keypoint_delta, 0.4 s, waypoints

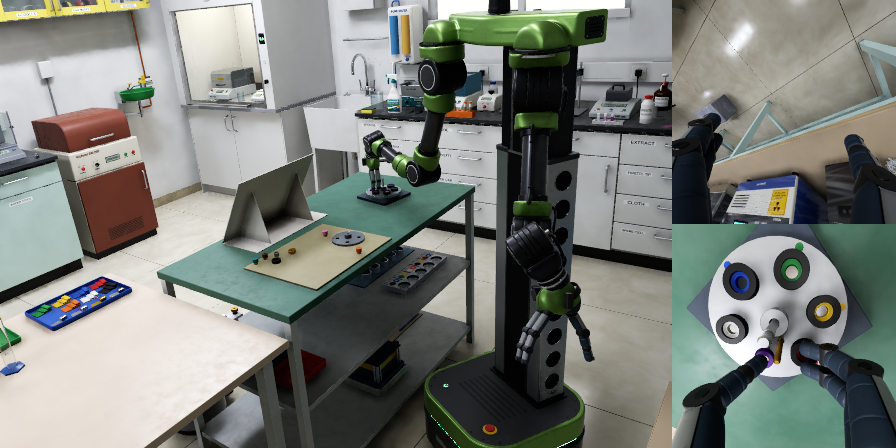R 95 788 2378, 0 100 5, 13 5 -99, 34, tips 0 -26 146, 12 25 146, -12 25 145. L 386 723 981, -13 93 -35, 97 19 16, 126, tips 0 75 145, 12 -74 147, -12 -74 147. Base. Camera 848, -4 37 93, 100 9 0

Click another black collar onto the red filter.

R501520499499500505500501496t500500500i500501502m500501502 L500500501499499499499499499 B500500500
